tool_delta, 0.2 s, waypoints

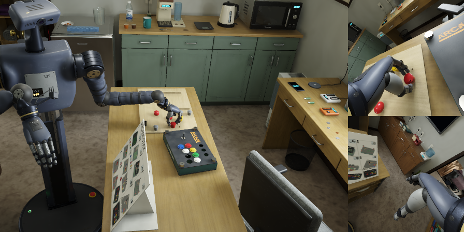R -400 778 884, 0 100 0, 63 0 -77, 96, tips 15 -12 123, 21 106 124, 4 106 125, -13 107 122, -28 104 102. L 69 1092 1568, 0 100 0, -86 0 -51, 34, tips 15 -21 124, 24 -71 125, 6 -71 125, -10 -40 66, -21 -39 59. Base. Camera 1130, 4 55 83, 100 -7 0

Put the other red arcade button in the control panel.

R500500500t500500500 L500500501500500500482t500493499i500505500m500506500r500500499l500500499 B500500500
